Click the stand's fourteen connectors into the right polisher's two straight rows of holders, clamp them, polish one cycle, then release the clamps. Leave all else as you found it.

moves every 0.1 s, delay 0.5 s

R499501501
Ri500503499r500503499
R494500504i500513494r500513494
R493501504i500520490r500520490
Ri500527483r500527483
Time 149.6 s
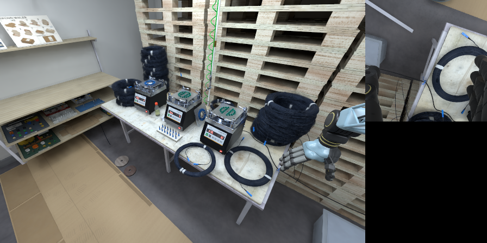C538 R644654349500600501409500542152t500408676i530590678m500590678r470590678e588520270 E525538

Ri500521485r500521485
Ri500513490r500513490
R502501499i500507494r500507494
R501501500
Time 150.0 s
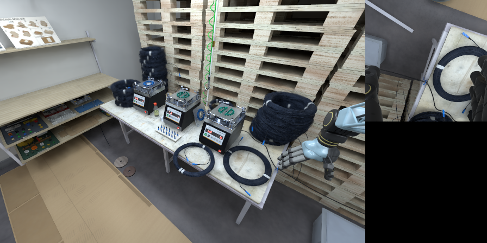C538 R643654350500600501409500542152t500408676i530598675m500590678r470598675e587520271 E525538

hold
R499499501i500502498r500502498
R499494501e507494498
R499485501e507485498
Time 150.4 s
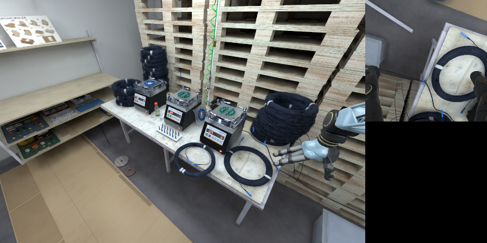C538 R643654349500600501409500542152t500407676i530623658m500590678r470623658e587520270 E525538

R499478501e507479498
R499474501e505478496
R499475501e506479497
R499478501e507479498
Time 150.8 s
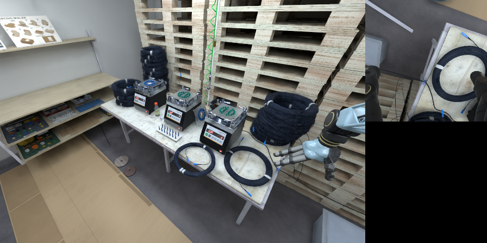C538 R644654349500600501409500542152t500407676i530623659m500590678r470623659e588520270 E525538

R499480501e508479499
R499479501e507479499
R498479501e507479498
R498479502e508480498
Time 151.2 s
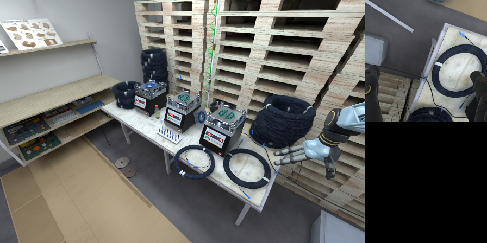C538 R644652349500600501409500542152t500407676i530623659m500590678r470623659e587520270 E525538

R499481501e508480499
R499484501e509480500
R499490501e510484501
hold
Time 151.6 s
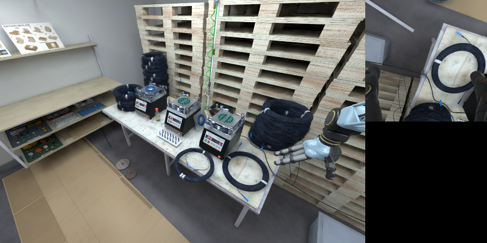C538 R644652349500600501409500542152t500407676i530623659m500590678r470623659e587519270 E525538

hold
hold
hold
R499500501
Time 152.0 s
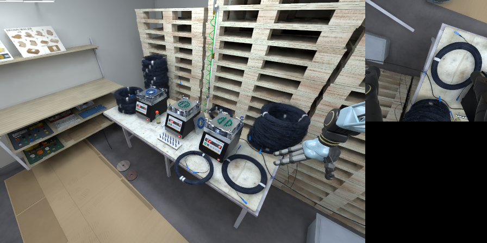C538 R643653349500600501409500542152t500407676i530623659m500590678r470623659e587521270 E525538

Rt500501500i500502498m500499500r500502498
R492501503t500504500m500496500
R484502505500499500500t500508500m500493500
R472504509500497500500t500510500m500491500
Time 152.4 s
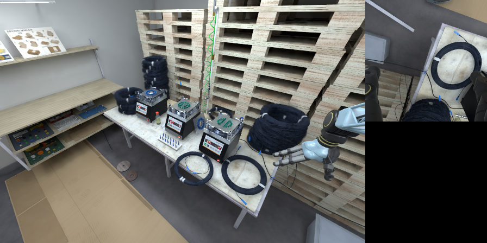C538 R643654349500600501409500542152t500407676i530623659m500590678r470623659e587520271 E525538

R463505512500496500500t500510499m500490499
R453506514499496500500t500509499m500490499
R448506515499496500500t500507500m500490500
R445507517500495500500t500506500m500490500
R444507517500494500500t500506500m500489500
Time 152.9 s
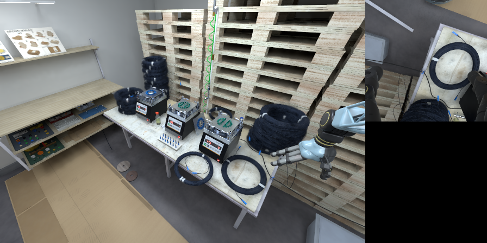C538 R640655350500600501409500541147t500414676i530622660m500584679r470622660e586520271 E525538

R445507516500494500500t500507500m500489500
R445507516500494500500t500508500m500489500
R445507516500494501500t500508500m500489500
R445507517500494501500t500509500m500489500
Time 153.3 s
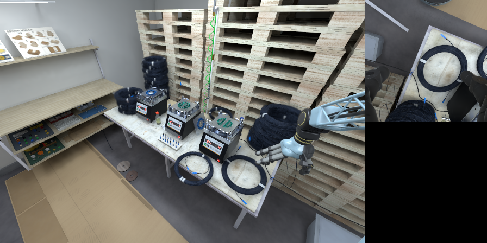C538 R621656356500600500407500536123t500424676i530622660m500571678r470622660e581519272 E525538

R445507517500494500500t500509499m500489500
R445507516500495500500t500509499m500489500
R444507516500495501500t500509500m500489500
R445507516500495501500t500509500m500488500
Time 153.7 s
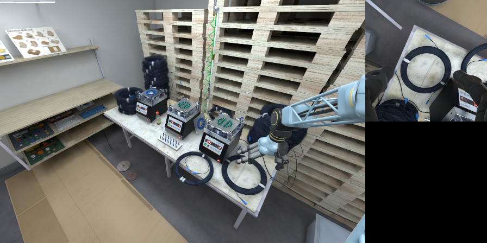C538 R599659362501600500404501528101t500432676i530622660m500557678r470622660e576519275 E525538

R451506515500496500500t500509500m500488500
R458505513500496500500t500510500m500488500
R470504509t500511500m500489500
R480504506t500512500m500489500
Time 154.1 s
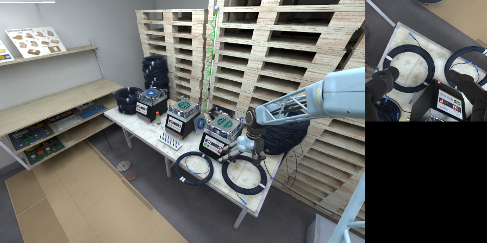C538 R580661367501600500402501521081t500441676i530622660m500545678r470622660e572520280 E525538

R490503503t500512500m500490500
R495501502t500512500m500495500
Rt500512500m500496500
Rt500512500
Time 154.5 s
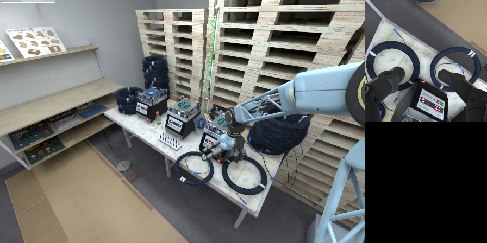C538 R559663374501600500401501515053t500453676i530622660m500529678r470622660e568522286 E525538

Rt500512500
Rt500504498i500502498m500492497r500502498
Rt500501500i500503497m500499500r500503497
R498503502t500502500m500502500
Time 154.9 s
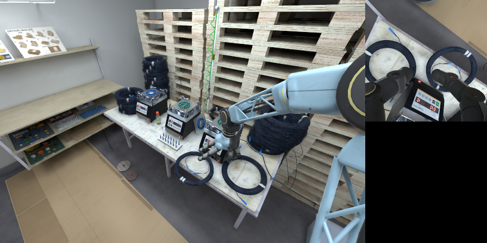C538 R555663374501600500401500514029t500466676i530622660m500519678r470622660e566523288 E525538

Rt500503501
Rt500504501
Rt500507497i500502498m500486495r500502498
Rt500501500m500501501
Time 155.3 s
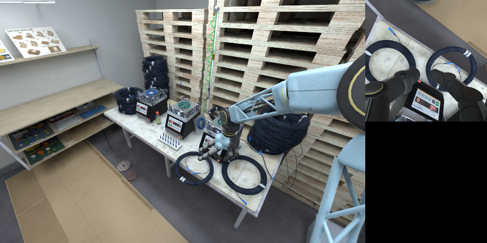C538 R555663375500600500401500514014t500477675i530621660m500514677r470621660e566523288 E525538

Ri500505496m500503501r500505496
Rt500499501i500505496r500505496 E496502
Ri500504496r500504496 E476510
E445523
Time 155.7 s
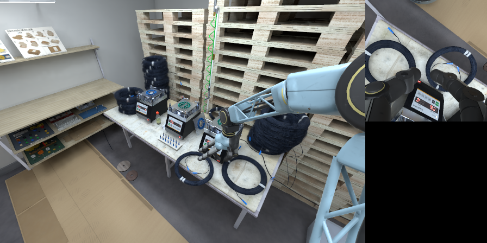C538 R555663375500600500401500514014t500480676i530621660m500517677r470621660e566523289 E525538

Ri500502498r500502498 E416536
Ri500505496r500505496 E403542
E413537
Ri500502498r500502498 E442525
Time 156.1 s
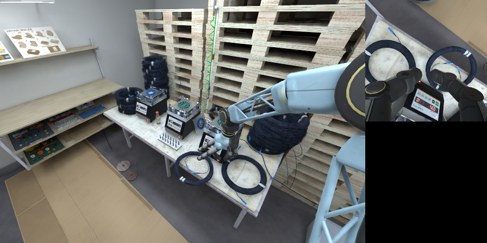C538 R554663375500600500401500514012t500481676i530624658m500516678r470624658e566523289 E524538

hold
hold
hold
hold
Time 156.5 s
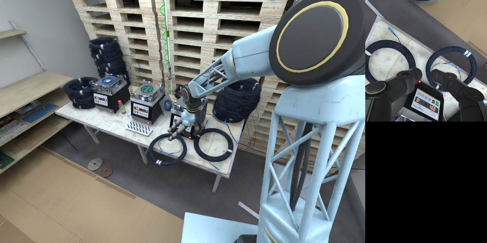C546 R506660385500600501402500483013t500481676i530624658m500517678r470624658e543519306 E507546

hold
hold
hold
B500500505
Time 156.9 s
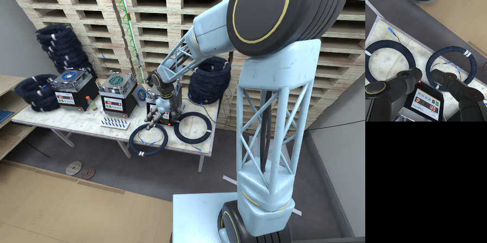C550 R482658384500600501405500468013t500481676i530625657m500517678r470625657e531518312 E498550

B500500512
B500500521
R500501500 B500500530
R505501501 B500500538
B500500543
B500500549
R499502500 B500500556
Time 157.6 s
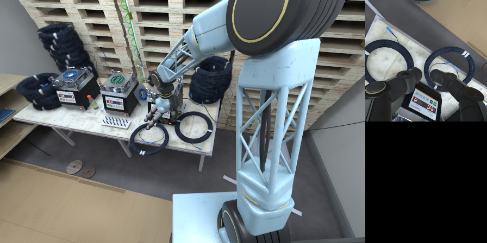C550 R483658384500600501405500468013t500481676i530625657m500517678r470625657e534518312 E498550

B499500563
B499500568
R499500499 B500500573
R498501499 B500500578
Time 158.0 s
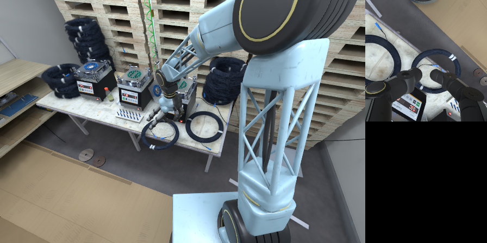C550 R488658384500600501405500468013t500481676i530625657m500517678r470625657e540517311 E498550

B500500581
B500500583
B500500584
B500500585
